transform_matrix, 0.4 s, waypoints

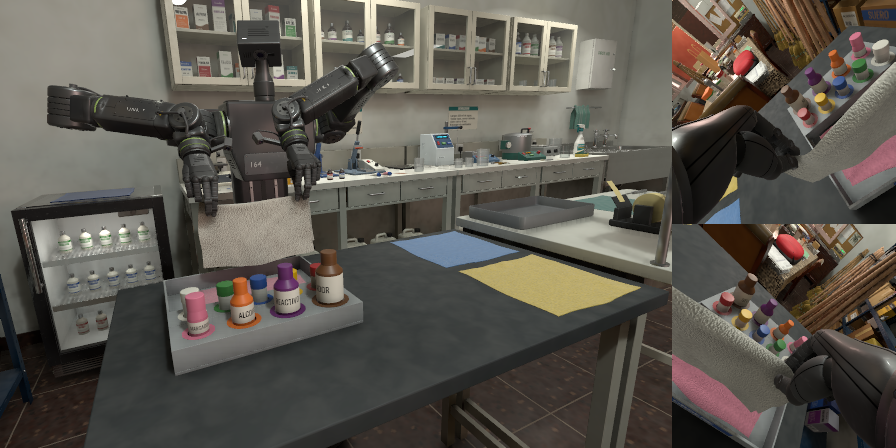R 468 -243 184, 1 1 -100, 100 2 1, 0, tips 14 40 100, 14 52 105, 4 47 104, -8 36 47, -18 35 43. L 471 -49 195, 1 0 -100, -100 -2 -1, 0, tips 13 -33 105, 22 -42 105, 6 -48 103, -8 -36 47, -18 -35 43. Base. Camera 1258 -328 327, -88 41 -23, 43 90 -4
right matrix: -0.018 1.000 0.009 0.468 1.000 0.018 0.006 -0.243 0.006 0.009 -1.000 0.184; gripper: 0.000; thumb: 0.014 0.040 0.100; index: 0.014 0.052 0.105; middle: 0.004 0.047 0.104; ring: -0.008 0.036 0.047; little: -0.018 0.035 0.043
left matrix: 0.016 -1.000 0.013 0.471 -1.000 -0.016 -0.004 -0.049 0.005 -0.013 -1.000 0.195; gripper: 0.000; thumb: 0.013 -0.033 0.105; index: 0.022 -0.042 0.105; middle: 0.006 -0.048 0.103; ring: -0.008 -0.036 0.047; little: -0.018 -0.035 0.043
base: 0.000 0.000 0.000

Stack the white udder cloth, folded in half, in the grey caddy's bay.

right matrix: -0.018 1.000 0.009 0.469 1.000 0.018 0.005 -0.242 0.005 0.009 -1.000 0.184; thumb: 0.018 0.064 0.086; index: 0.017 0.032 0.097; middle: 0.004 0.034 0.096; ring: -0.009 0.036 0.047; little: -0.018 0.034 0.043
left matrix: 0.017 -1.000 0.013 0.472 -1.000 -0.017 -0.001 -0.049 0.001 -0.013 -1.000 0.194; thumb: 0.018 -0.070 0.082; index: 0.013 -0.021 0.094; middle: 0.004 -0.037 0.097; ring: -0.008 -0.035 0.047
base: -0.024 -0.057 0.002
